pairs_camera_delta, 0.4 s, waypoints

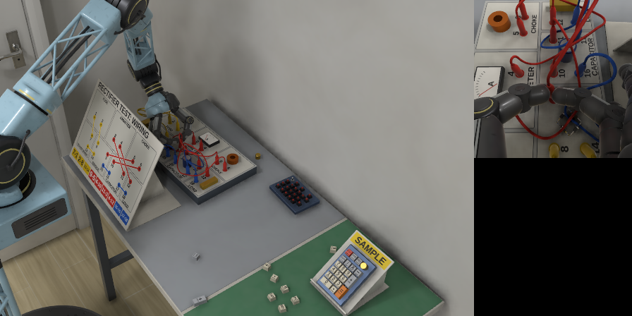R -193 -56 2025, 44 90 5, -81 41 -42, 2, tips 0 -16 161, 30 95 176, 0 9 159, -30 95 176. Base. Camera 1358, 1 -76 -65

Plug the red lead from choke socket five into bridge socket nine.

position x=+0 y=+1 z=+1 rotation rx=+0.1 ry=+0.0 rz=+0.0 grip=-2 thumb thumb_x=+0 thumb_y=+23 thumb_z=-17 index index_x=+0 index_y=+1 index_z=-1 middle middle_x=+0 middle_y=-28 middle_z=-21 ring ring_x=+0 ring_y=+0 ring_z=+0 | base forward=+0 left=+0 turn_left=+0.0
